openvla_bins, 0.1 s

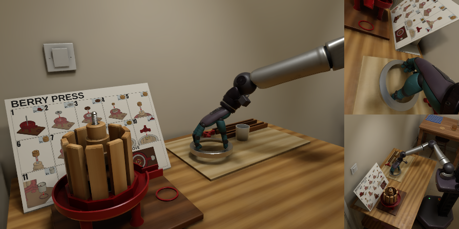R 137 108 843, 5 97 23, -100 4 3, 78, tips 13 -1 126, 21 97 124, 4 88 125, -12 97 122, -27 90 109. Base. Camera 402, -3 -96 -29

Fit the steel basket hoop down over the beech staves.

120 117 116 128 124 127 255 128 128 128 128 128 128 128 128 128 127 127 128 128 128 128 128 128 128
